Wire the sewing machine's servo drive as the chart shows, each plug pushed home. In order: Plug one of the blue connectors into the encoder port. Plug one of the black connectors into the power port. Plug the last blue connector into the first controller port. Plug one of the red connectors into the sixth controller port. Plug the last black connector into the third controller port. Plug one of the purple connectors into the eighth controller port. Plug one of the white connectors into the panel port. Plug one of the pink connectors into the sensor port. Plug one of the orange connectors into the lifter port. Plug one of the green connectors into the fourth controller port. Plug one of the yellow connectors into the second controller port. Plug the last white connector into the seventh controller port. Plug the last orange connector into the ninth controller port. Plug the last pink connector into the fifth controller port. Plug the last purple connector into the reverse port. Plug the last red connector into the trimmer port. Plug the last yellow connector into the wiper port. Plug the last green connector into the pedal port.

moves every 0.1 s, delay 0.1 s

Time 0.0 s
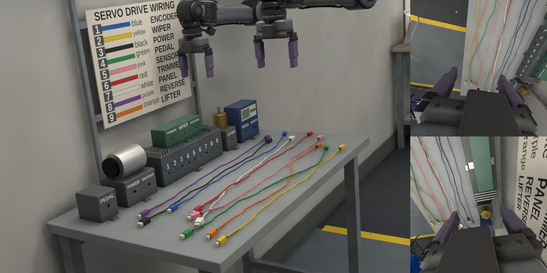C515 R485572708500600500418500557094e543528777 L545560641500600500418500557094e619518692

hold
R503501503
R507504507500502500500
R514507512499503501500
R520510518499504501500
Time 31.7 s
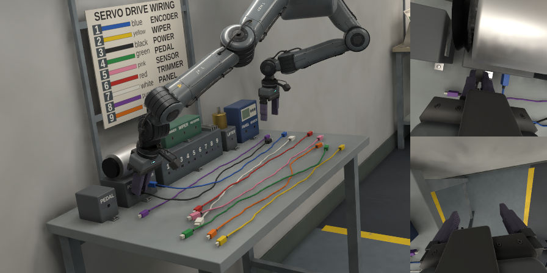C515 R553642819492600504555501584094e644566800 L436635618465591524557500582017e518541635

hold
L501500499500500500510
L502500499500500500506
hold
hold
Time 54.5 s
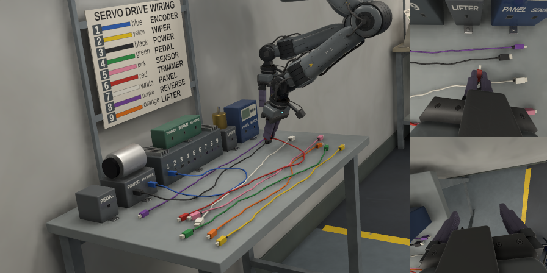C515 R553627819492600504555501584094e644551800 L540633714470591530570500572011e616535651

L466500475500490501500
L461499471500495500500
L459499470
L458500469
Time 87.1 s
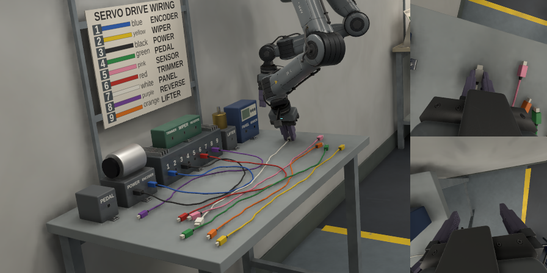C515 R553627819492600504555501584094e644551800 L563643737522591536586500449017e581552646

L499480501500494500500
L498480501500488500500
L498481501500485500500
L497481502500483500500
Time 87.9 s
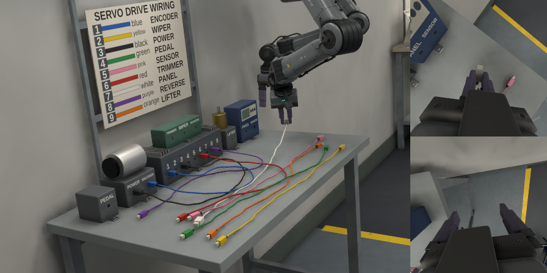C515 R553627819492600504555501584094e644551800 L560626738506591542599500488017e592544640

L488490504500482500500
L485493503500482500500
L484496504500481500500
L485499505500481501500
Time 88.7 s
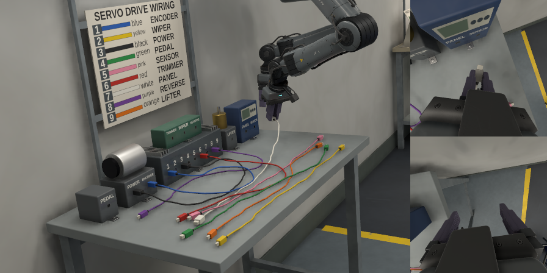C515 R553627819491600504555501584094e644551800 L547623741482591538590499543017e605543648

L486508505500482501500
L486510505500482500500
L486511506500482500500
L486511507499482500500
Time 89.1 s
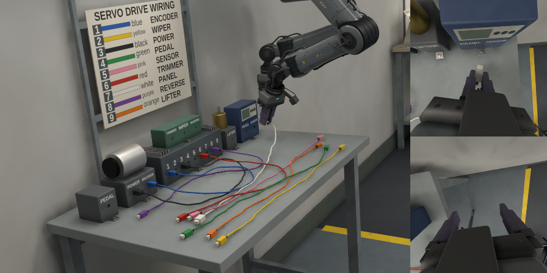C515 R553627819492600504555501584094e644551800 L540627743472590532574500567017e608546658

L488511506499485500500
L489510506500488500500
L491510504500492500500
L493509504
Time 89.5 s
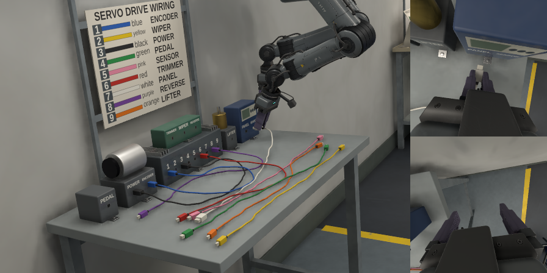C515 R553627819491600504555501584094e644551800 L535632745466591525559500581017e609550669

L495506504500499500500
L497503502
L499502500
L500501500
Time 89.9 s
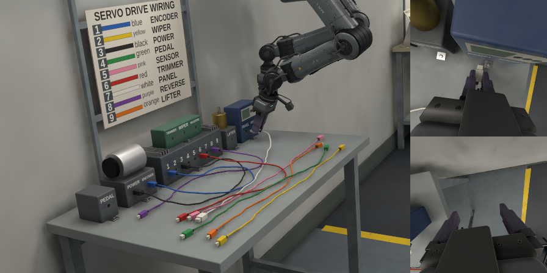C515 R553627819492600504555501584094e644551800 L533635746465591524557500582017e608551672

hold
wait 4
L496500501
L493500502500499500500
L492500503
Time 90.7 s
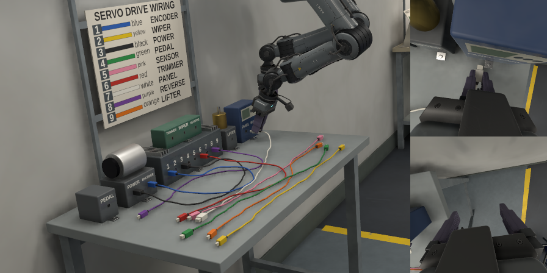C515 R553627819492600504555501584094e644551800 L533635746465591524557500582017e607552673

L493500504
L493499504
L493499505
L494500505
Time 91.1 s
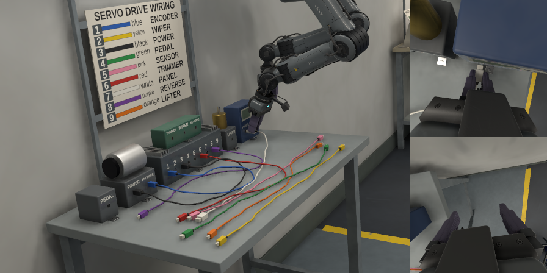C515 R553627819492600504555501584094e644551800 L529635748465591524556500583017e605553675

L494498505
L494498505
L494498505
hold
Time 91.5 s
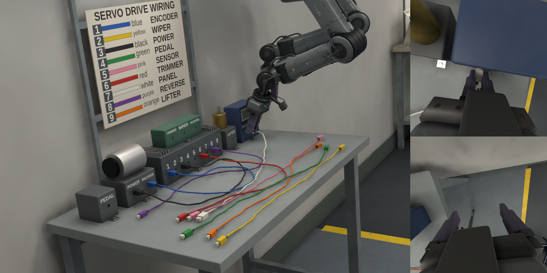C515 R554627818492600504555501584094e644551800 L528635749466591523556500583017e604554676

hold
L493499505502500503500
L491500507503500504500
L489499508503500504500
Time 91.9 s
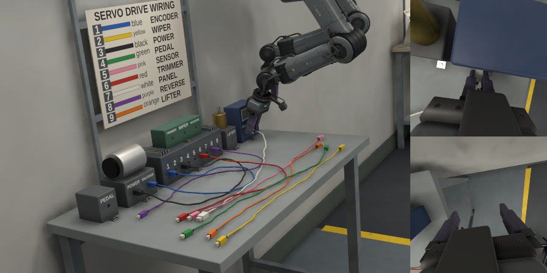C515 R554627818492600504555501584094e644551800 L528635749465591524556500583017e604554676

L488499509503500503500
hold
hold
L496499503500500501500
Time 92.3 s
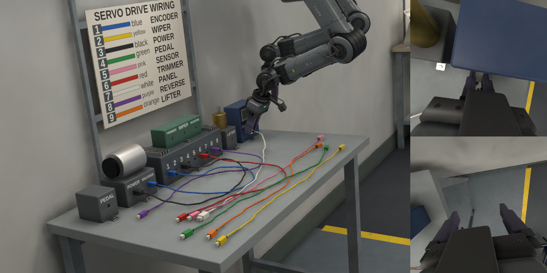C515 R554627818492600504555501584094e644551800 L527635750464590525556500583017e604555676

L501499499499500499500
L502500498
L502500498
hold
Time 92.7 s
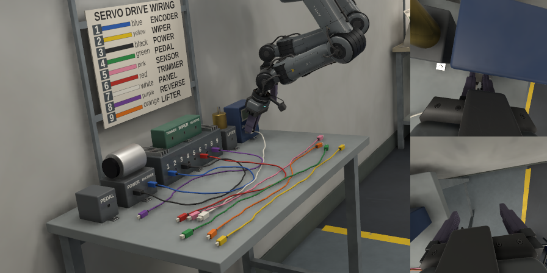C515 R553627819491600504555501584094e644551800 L527635750465590524556500583017e604554676

hold
L502500498499500500510
L502500498499500500506
hold
L502500498500500499500
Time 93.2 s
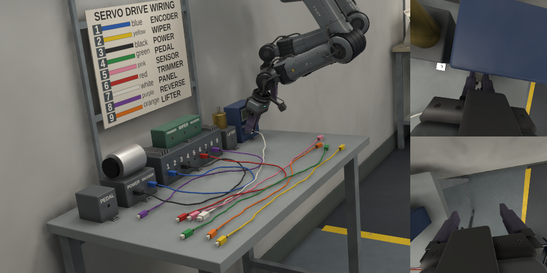C515 R553627819491600504555501584094e644551800 L527635750465590524557500583017e604554676

hold
hold
L502496499
L506491495
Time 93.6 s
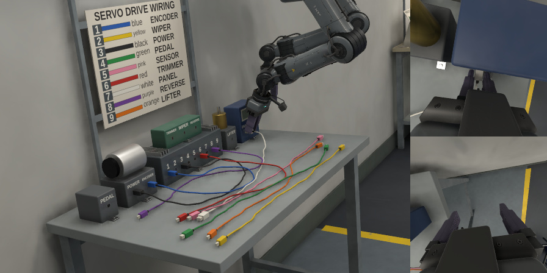C515 R553627819491600504555501584094e644551800 L527635749465591524556500583023e604554676

L513486491500502500500
L519483489500506500500
L523484488500512500500
L525489489500516500500
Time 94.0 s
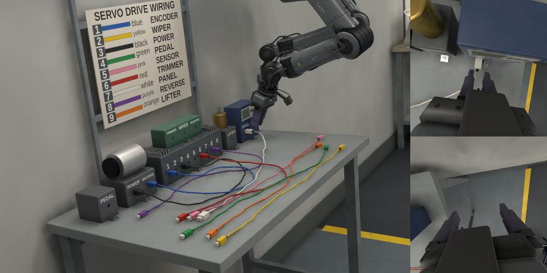C515 R553627819492600504555501584094e644551800 L534628746467591526562500578023e608551670

L525493491500518500500
L525495492500518500500
L524497492500518500500
L523499493500519500500e494489477
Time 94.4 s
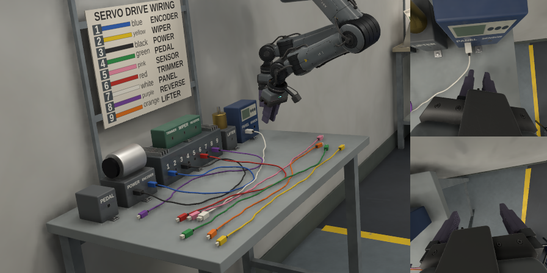C515 R553627819492600504555501584094e644551800 L546625742475591534581500559023e609545656

L522500494500519500500
L522499494500518500500
L522500493500518500503
L522500493501519499500
